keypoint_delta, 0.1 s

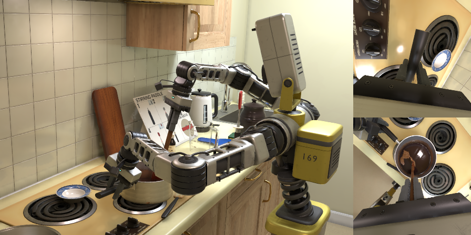R -5 403 1430, -24 97 -6, -45 -5 89, 9. L -187 581 1247, -37 91 19, -78 -42 47, 23. Base. Camera 673, 1 25 97, 100 -4 0

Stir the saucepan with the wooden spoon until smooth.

R505498504498501511506501495 L500501501503502497495497503 B500500500
